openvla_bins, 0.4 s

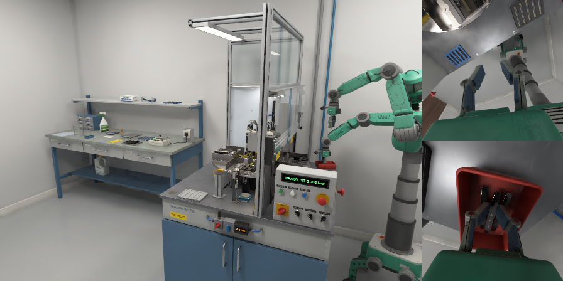R 995 217 2384, 0 97 23, 12 -23 97, 14. L 835 -100 1868, 0 97 23, 69 -16 70, 35. Base. Camera 781, 0 -97 -23

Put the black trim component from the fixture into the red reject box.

128 129 128 128 128 127 65 128 128 128 128 128 128 76 128 128 128
